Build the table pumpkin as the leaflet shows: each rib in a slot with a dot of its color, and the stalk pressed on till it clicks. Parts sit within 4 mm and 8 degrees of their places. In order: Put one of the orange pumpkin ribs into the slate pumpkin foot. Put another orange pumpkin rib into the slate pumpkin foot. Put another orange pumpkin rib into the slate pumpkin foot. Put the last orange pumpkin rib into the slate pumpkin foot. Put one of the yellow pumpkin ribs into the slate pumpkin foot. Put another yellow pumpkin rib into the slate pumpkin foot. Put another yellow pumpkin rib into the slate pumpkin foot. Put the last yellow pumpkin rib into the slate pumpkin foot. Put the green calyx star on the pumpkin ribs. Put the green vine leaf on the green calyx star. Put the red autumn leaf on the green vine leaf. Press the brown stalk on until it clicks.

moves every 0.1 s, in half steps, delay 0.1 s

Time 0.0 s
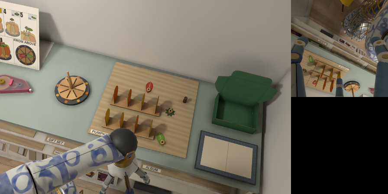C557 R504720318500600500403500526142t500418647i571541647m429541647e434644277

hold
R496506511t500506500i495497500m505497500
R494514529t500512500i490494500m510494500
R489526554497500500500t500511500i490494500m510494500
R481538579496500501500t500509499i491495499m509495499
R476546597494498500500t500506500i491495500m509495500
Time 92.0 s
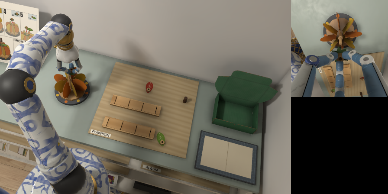C557 R444736434499600500581501558012t500487646i513507646m488507646e431656356

R476510512
R484512509
R493512504
R498516501
R500518500
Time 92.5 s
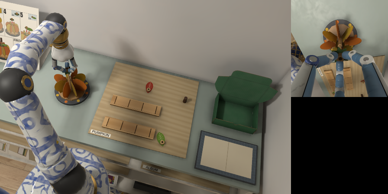C557 R439739436500600499582500557012t500487646i513507646m488507646e429658358

R500512500
hold
hold
hold
R500514500
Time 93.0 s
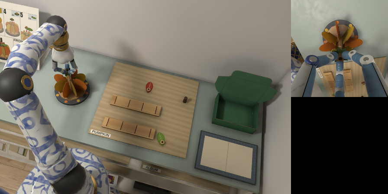C557 R439741436500600500582500557012t500487646i513507646m488507646e428658358

R500530500t501509496i486493492m512494493
R500538500
R500538500
R500532500
R500524500t501507497i489495495m509496496
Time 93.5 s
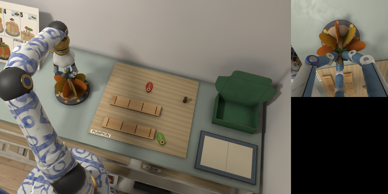C557 R439749436500600499582500557012t500487646i513508646m488507646e427661360

R500514500t500502499i496498499m503499499
R500506500t500499500i501500500m500501500
R500502500t500499500i501500500m499501500
Rt500498500i502501500m499501500
Rm499501500
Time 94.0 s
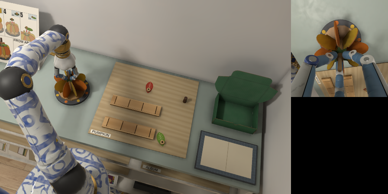C557 R439752436500600500582500557015t500485646i515508646m487508646e427661361

Rm499501499
Ri501501499
hold
R500498500t500497500i503502500m498501500
R500490500t500495500m497501501
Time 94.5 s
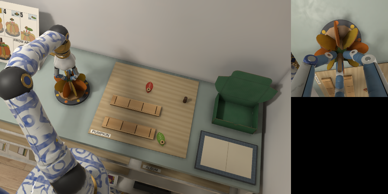C557 R439752436500600500582500557018t500484646i516509645m486509645e427661361

R500478500m497501501
R502458499t500496500i502501501m496502501
R506442498
R521448487e511482482
R542470475500496500500
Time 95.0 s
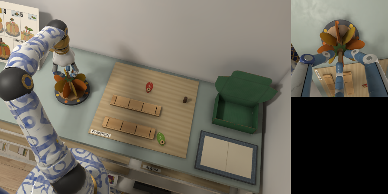C557 R440742436500600500582500557028t500478646i519511646m481511647e429658357

R568494457500486500500
R592510444500474500500
R604522437500456500500
R605530436500442500500
R607534434500432500500
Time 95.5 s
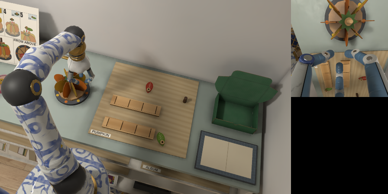C557 R462744422500600500565500576028t500478646i519511647m481511647e442649349

R605534436500426500500
R605534436502422499500
R605534436502422499500
R607534437502422499500
R607536437502422499500e541502507
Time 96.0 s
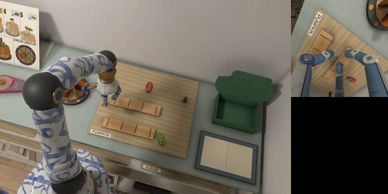C557 R491753404499600500501500600028t500478646i519511647m480511647e457646346

R605536436502422499500e541504514
R605534436502422499500
R608534436502422499500
R607536437500428497500
R605536438500442497500
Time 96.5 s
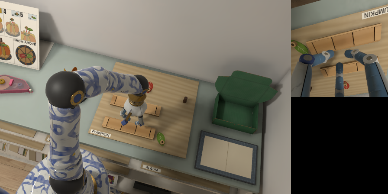C557 R519763386499600501435499576028t500478646i519511647m480511647e471648350

R601532442502456499500
R588528448502472499500
R571524457500484497500
R548516470
R531510481
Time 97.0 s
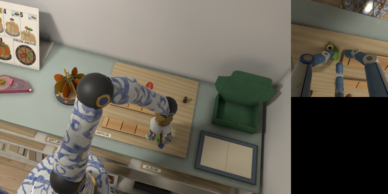C557 R542771372499600500416499554028t500478646i519511647m480511647e486653353

R516504491
hold
hold
R500500500500500500500
hold
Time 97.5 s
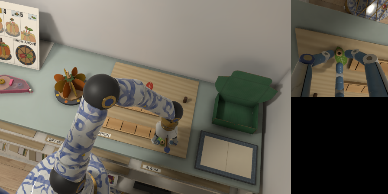C557 R545772370500600500416500554028t500478646i519511647m480511647e488654353

hold
R500502497
R500508497
R500510497
R500510500
R500510500
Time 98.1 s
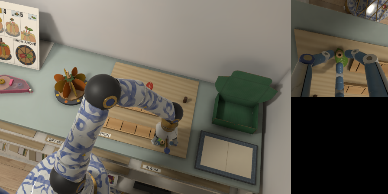C557 R545774370500600500416500554028t500478646i519511647m480511647e489654353

R500510500
R500510500
R500510500
R500510500
R500510500
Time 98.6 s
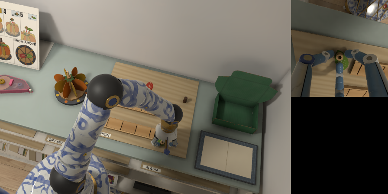C557 R545776370500600500416500554028t500478646i519511647m480511647e490656354

R500510500
R500500500t500502500i498499500m502499500
Rt500505500i496498500m503498501
hold
Rt500505500i495497500m504498500
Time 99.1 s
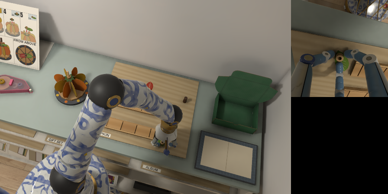C557 R545777370500600500416500554023t500481646i517510647m483510646e491656354

Rt500505500i496497500m504498500
Rt500505500i495497500m504498500
Rt500499500i500500499m504498500
Rt500501500i497499499m501500500
R500500500t500506497i492495496m505497497
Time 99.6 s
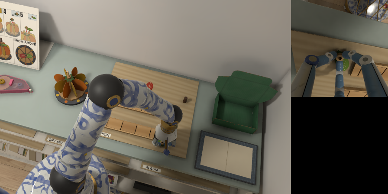C557 R545777370500600500416500554015t500484647i514508647m487507647e491656354

Rt500510496i488493494m508495495
Rm509495495
hold
hold
R500492500
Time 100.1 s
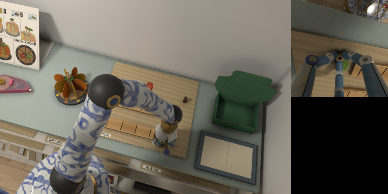C557 R545777370500600500416500554012t500486646i513508647m488506646e491656355

R500482500
R499464498
R496450501
R479444513500502500500
R457444527500508500500
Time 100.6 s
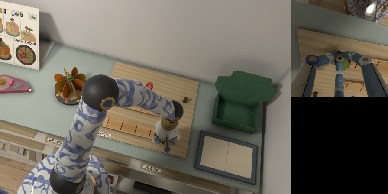C557 R543767371500600500416500554012t500486646i513508647m488506646e485651350

R429448543497518500500t500509495i488491493m511495494
R409452554497532500500t500510495i487490492m513495493
R400458562498550501500
R396462563500564503500i486490492m513494493e442484482
R396464563498572501500
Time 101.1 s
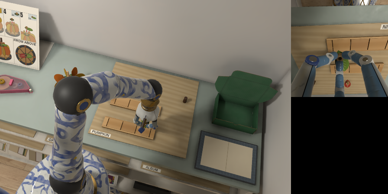C557 R520755385501600500441500580012t500487646i513507647m488507646e469645343

R393466566498576501500
R396468563498578501500
R396468566501578502500
R395466564501580502500
R395466564498580501500
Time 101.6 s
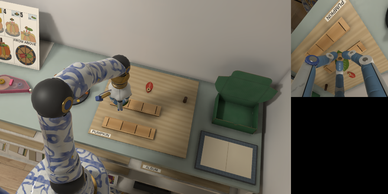C557 R492746403501600500508500600012t500487646i513507647m488507646e458643340

R397468565498578501500
R396468566500578500500e456512522
R397468565501574502500e450514525
R396468563501570502500
R399472563501556502500
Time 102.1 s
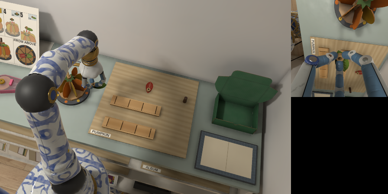C557 R464737421501600500570500572012t500487646i513507647m488507646e446646346

R403480562498542501500
R417490553498526501500
R433502542501512502500
R457512527
R479518513501502502500
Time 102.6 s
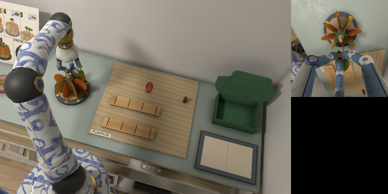C557 R444735433501600500583500555012t500487646i513507647m488507646e437653355

R494512505t500508496i487492493m510495495
Rt500507497i489494494m508496496
hold
hold
R494502502500502500500
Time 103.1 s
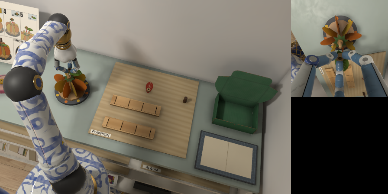C557 R443737434500600500584500555012t500486646i513508647m488507646e436653356

R488502508500504500500
R485504507500506500500
R487506506
R491508505500504500500
R495510504
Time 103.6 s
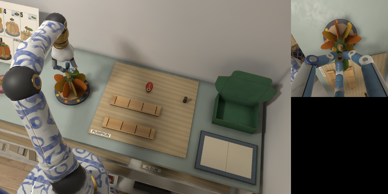C557 R440738436500600500586500551012t500486646i513508647m488507646e435655357

R500514503
R500518500
R500512500
R500504500
hold
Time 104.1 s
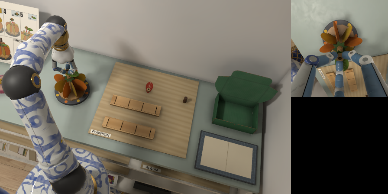C557 R439742436500600500586500551012t500486646i513508647m488507646e434656358

hold
R500510500i490493494
R502522499
R500526500
R500526500
R500522500
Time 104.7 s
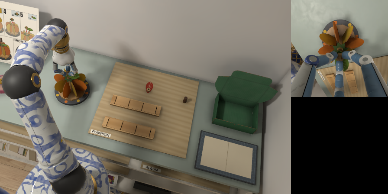C557 R439746436500600500586500551012t500486647i513507647m488507646e433657360

R500514500t500506497i492495496m506498497
R500508500t500502499i497498499m502499499
R500504500t500499500i501500500m499500500
R500502500t500499500i501501500m499500500
Rt500498500i502501500m498501500
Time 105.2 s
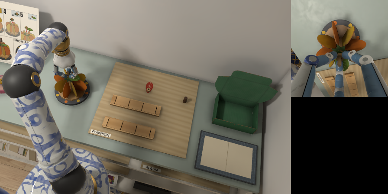C557 R439749436500600500586500551015t500485647i514508647m487507646e433657360

Rt500498500i502501500m498502500
Rt500498500
hold
Rm498501501
hold
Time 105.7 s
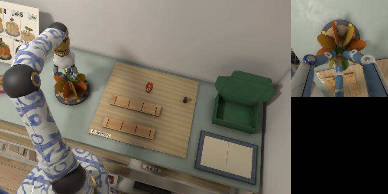C557 R439749436500600500586500551019t500482647i516509647m485508646e433657360

R500498500t500498500i502501500m497502501
R500490500t500497500m495503501
R500478500m497502501
R500456500t500497500i502502500m498502500e500492487
R506442500m499501500
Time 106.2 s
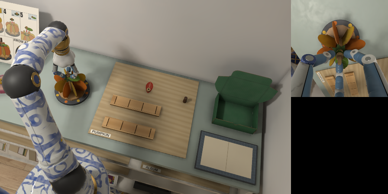C557 R439746436500600500586500551026t500479647i518510647m481511647e433656359

R521454500
R547476502
R576502503500502500500
R598522503501504502500
R612538504500508500500
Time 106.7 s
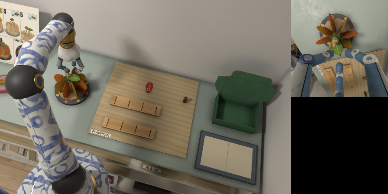C557 R451739436500600500587500550029t500478647i519511647m481511647e439655360

R617544504500510500500
R617548504500510500500
R617550504502510499500
R616550506502510499500
R617550504502510499500e545536546
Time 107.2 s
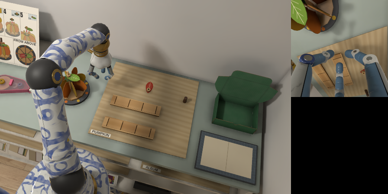C557 R483752437500600500591500542029t500478647i519512647m481511647e450661371

R619550503502512499500e549540548
R617550504502512499500
R615548504502508499500
R609546504503506500500
R595540503
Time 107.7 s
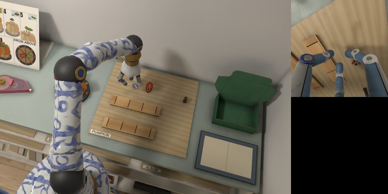C557 R514765438500600500594500534029t500478647i519512647m481511647e467673382

R575532504502504499500
R552522502
R535512501
R516504500
hold
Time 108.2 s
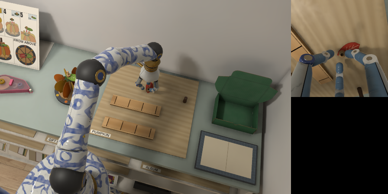C557 R530772439500600500595500532029t500478647i519512647m481511647e476679385

R500500500
hold
hold
R500502500
R501504502
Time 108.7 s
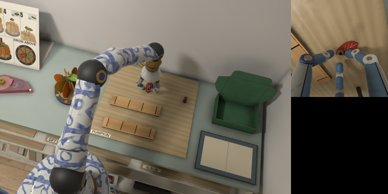C557 R530772439500600500595500532029t500478647i519512647m481511647e476679385

R503506503
R503506503
R501506502
R501508502
R500510500
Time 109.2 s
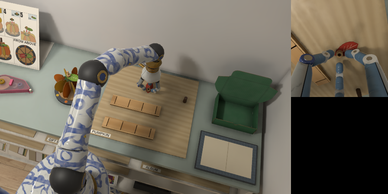C557 R531774439500600500595500532029t500478647i519512647m481511647e477681386

R500510500
R500510500
R500510500
R500510500
R500510500
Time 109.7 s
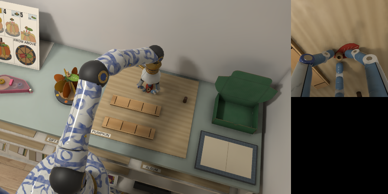C557 R531777439500600500595500532029t500478647i519512647m481511647e477682387

R500510500
R500500500i501500500
R499498498
hold
hold
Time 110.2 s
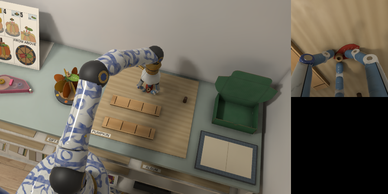C557 R531777439500600500595500532029t500478647i519511647m481511647e477682387

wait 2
R500498500t500503500i498498500m503498500
Rt500506500i496497500m505497500
Ri495497500
R500498500t500506500i495498500m505497500
Rt500505500i495498500m505497500
Rt500506500i495497500m505497500
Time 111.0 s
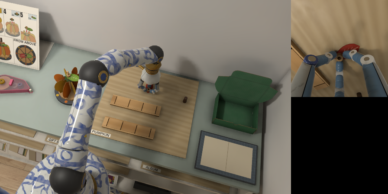C557 R531777440500600500595500532016t500485647i514508647m486508647e477682387

Rt500501499i495497499m501499499
Rt500505497i495497497m506496496
Rt500509495i490494494m511493493
Rm512493494
Ri491495495
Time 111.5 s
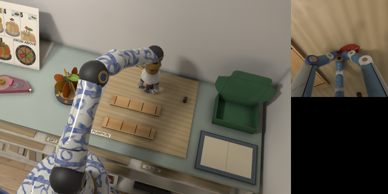C557 R531777440500600500595500532012t500487647i512507647m487507647e477682387

R500492500
R502482499
R502464499
R496450498498498501500
R474440501498494501500
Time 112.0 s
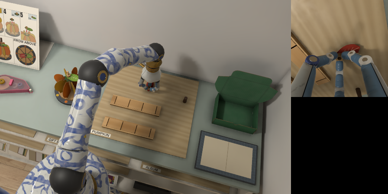C557 R530770439500600500595500532012t500487647i512507647m487508647e476679385

R448438500500488500500
R416438501500468500500
R395442501500444500500
R388448502500426500500t500510496i489494494m513492493
R388452502500416500500t500511495i488493493m514491492
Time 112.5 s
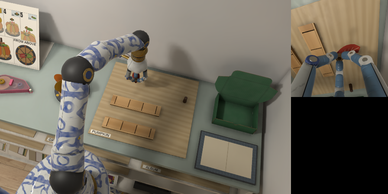C557 R508754440500600501576500565012t500487647i512507646m487508647e464665376

R391456502500412500500i487493492m515491491
R388456502500408500500e463468463
R388458502498410501500e466474466
R389458500498410501500i488494493e472478471
R392458501500412500500
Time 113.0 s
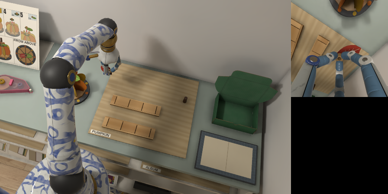C557 R478743441500600500502500600012t500487647i511506646m487507647e455656366

R391460502500414500500
R388462502498424501500
R388466502500436503500
R401478501501458502500
R421490500500480500500t500509496i490496495m513492493
